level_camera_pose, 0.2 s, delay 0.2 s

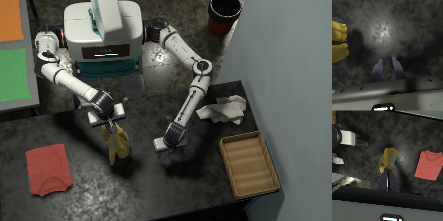R -96 1595 663, 10 100 3, -95 10 -29, 5. L 122 1788 630, -11 99 -1, 95 11 30, 36. Base. Camera 1882, 7 90 43, 100 -7 0
R476899416510600503405510471005 L531947408489599499595511530036 B500500500

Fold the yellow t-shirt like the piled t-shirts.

R464896409498600499414498449007
